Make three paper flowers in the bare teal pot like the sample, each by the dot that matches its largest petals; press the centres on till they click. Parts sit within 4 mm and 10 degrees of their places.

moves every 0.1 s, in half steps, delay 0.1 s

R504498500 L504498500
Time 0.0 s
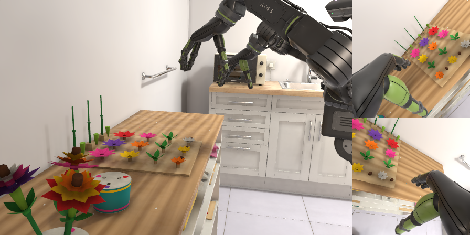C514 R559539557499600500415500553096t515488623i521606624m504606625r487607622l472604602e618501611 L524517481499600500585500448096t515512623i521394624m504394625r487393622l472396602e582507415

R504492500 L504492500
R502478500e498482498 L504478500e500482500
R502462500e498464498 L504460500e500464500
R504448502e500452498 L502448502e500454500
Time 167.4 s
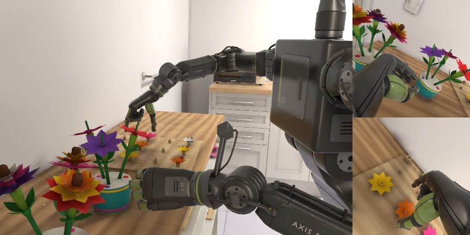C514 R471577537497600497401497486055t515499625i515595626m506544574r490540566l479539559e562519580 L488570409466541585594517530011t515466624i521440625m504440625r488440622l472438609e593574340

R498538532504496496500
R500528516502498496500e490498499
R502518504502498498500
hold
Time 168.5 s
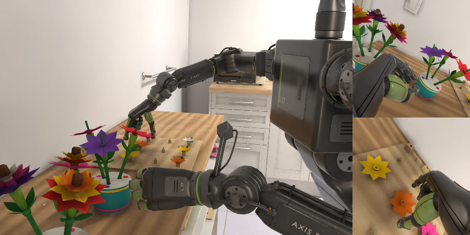C514 R470586544500600500402500482055t515499625i515595626m506544574r490540566l479539559e561519580 L488570409466541585594517530011t515466624i521440625m504440625r488440622l472438609e593574340

hold
hold
R502516498t500503500i500496500
R500532500
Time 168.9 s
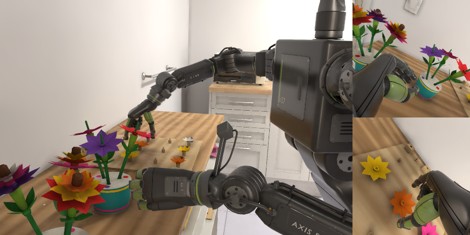C514 R470586543500600500402500482055t515499625i515595626m506544574r490540566l479539559e561519580 L488570409466540585594517530011t515466624i521440625m504440625r488440622l472438609e593574340

R500538500500502500500i500496500
R502532500t500503500i500497500
R502524498500500500500
R502516498t500503500
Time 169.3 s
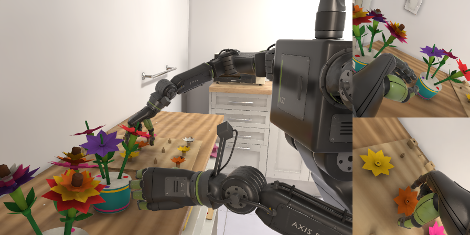C514 R470593544500600500402500483049t515502625i515590626m506544574r490540566l479539559e559521579 L488570409466541585594517530011t515466624i521440625m504440625r488440622l472438609e593574340

R502508498t500499500
Rt500501500i500498500m500500498r500500499l500500499
Rt500499500i500499500m500500501r500500501l500500501
Rt500502500i500499500m500500499r500500499l500500499
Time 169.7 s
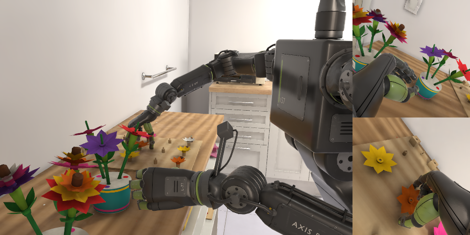C514 R470596543500600500402500482047t515504625i515588626m506544573r490540565l479539559e558521579 L488570409466541585594517530011t515466624i521440625m504440625r488440622l472438609e593574340

Rt500502500i500497500m500500501r500500501l500500501
Rt500510500i500489500
Ri500489500
Rt500509500i500495500
Rt500503500i500499500
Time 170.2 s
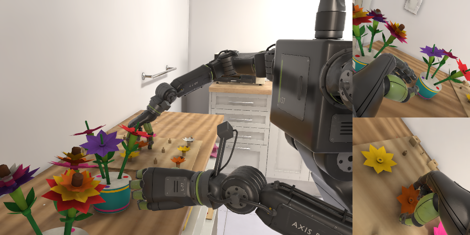C514 R470596544500600500402500482035t515511625i515578626m506544574r490540566l478539560e558521579 L488570409466541585594517530011t515466624i521440625m504440625r488440622l472438609e593574340

Rt500500499i500496499m500500499r500500499l501500499
Rt500502500i500497500m500500501r501500500l501500500
Rt500504500i500498500m500500501r501500500
Rt500502500i500499500m500500501r500501500
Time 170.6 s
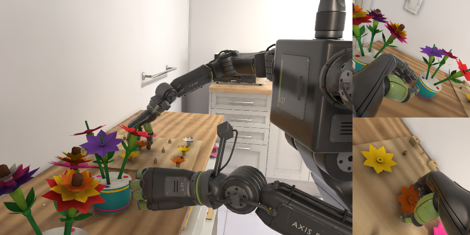C514 R470596544500600500402500482030t515514624i515575625m506543574r490540566l479539559e558521579 L488570409466541585594517530011t515466624i521440625m504440625r488440622l472438609e593574340

Rt500503500i500496500m500500498r499500498l500500499
Ri500498500m500500499r499500500
Rt500503500i500497500m500500498r500500499
R502494500t500504499m500500498r500500498l500500499
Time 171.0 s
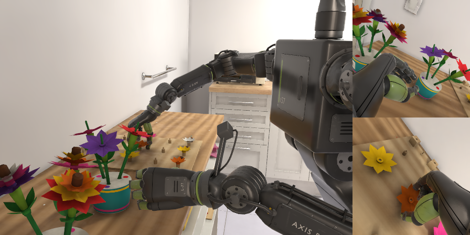C514 R470596544500600500402500482026t515517625i515574626m506543573r490540565l479539559e558521579 L488570409466541585594517530011t515466624i521440625m504440625r488440622l472438609e593574340

R502480498t500503500l500500498
R501464494t500502500
R493448475498504496500t500501500
R485438454497508494500i500498500r500500501l501500500
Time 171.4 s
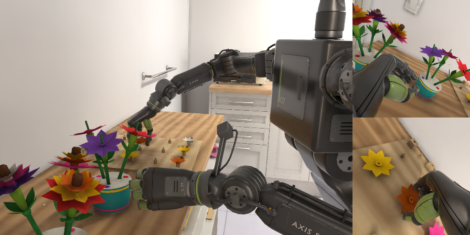C514 R470591543500600500401500483025t515518625i515573626m506543571r490540563l478539557e559521579 L488570409466541585594517530011t515466624i521440625m504440625r488440622l472438609e593574340

R477436433497508492500m500500501
R473436422497508490500l500500501
R471436418497510490500t500501500e431478468
R471440416497510490500e432472460
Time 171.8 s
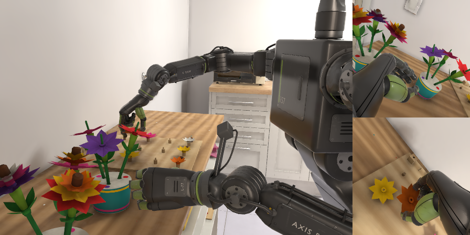C514 R464578528507600496401507489025t515518624i515574626m506543572r490540564l479539558e550519576 L488570409466541585594517530011t515466624i521440625m504440625r488440622l472438609e593574340

R471442416497510492500
R473444416497510492500
R471444414497510492500i500499500
R472446412497510490500
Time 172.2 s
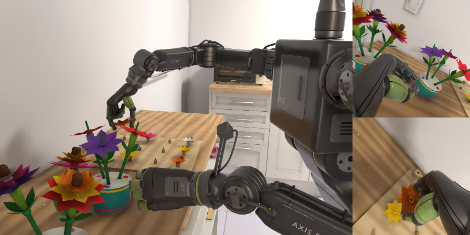C514 R458566510513599493401513497026t515518625i515573626m506543572r490540564l478539558e536513567 L488570409466540585594517530011t515466624i521440625m504440625r488440622l472438609e593574340

R472450412495510489500
R472450412495510491500
R472452410497510492500m500500501
R472452410497510492500
